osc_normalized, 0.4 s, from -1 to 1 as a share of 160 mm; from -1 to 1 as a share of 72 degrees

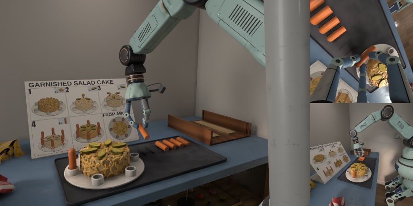R 487 121 124, -26 -3 -97, -43 90 9, 23, tips 0 -12 146, 24 14 146, -14 13 145. Base. Camera -219 473 352, 85 -49 -19, -49 -87 1

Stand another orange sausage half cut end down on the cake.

[-0.290, 0.395, 0.179, -0.063, -0.345, -0.067, 0.88, 0.000, 0.000, 0.000, 0.000, 0.000, 0.000, 0.000, 0.000, 0.000, 0.000, 0.000, 0.000]
